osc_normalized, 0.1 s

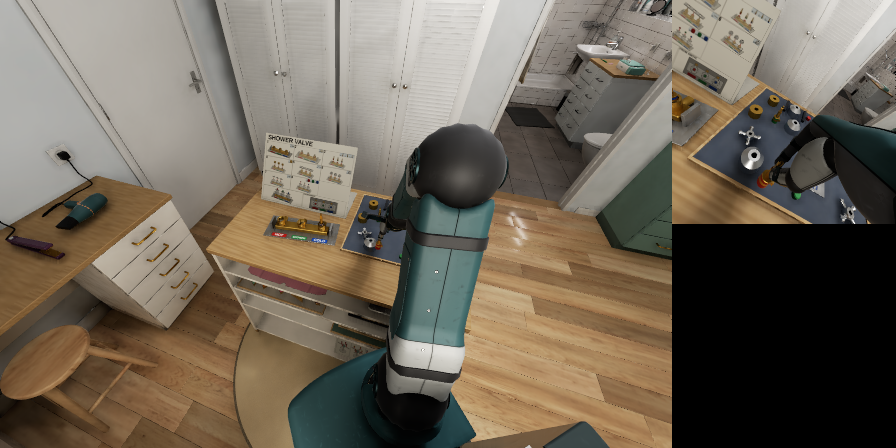R 480 -213 125, 10 19 -98, 70 -71 -7, 0, tips 15 37 124, 16 55 126, 7 43 69. Base. Head -21 46. Camera -10 143 774, 66 -25 -71, -37 -93 -1

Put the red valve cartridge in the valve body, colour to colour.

[0.119, 0.152, 0.009, -0.002, 0.001, 0.091, 1.00, 0.000, 0.000, 0.000, 0.000, 0.000, 0.000, 0.000, 0.000, 0.000, 0.000, 0.000, 0.000, 0.000, 0.000]
